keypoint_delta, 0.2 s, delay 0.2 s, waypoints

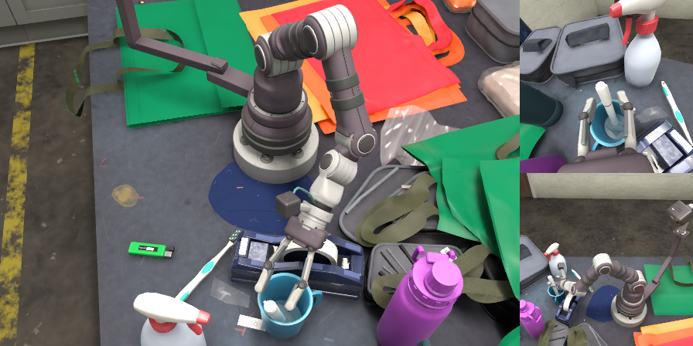R 27 643 279, -43 57 -70, -85 0 53, 35. Camera 777, 0 80 60, 100 0 0

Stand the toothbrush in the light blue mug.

R440473536518554545522554551
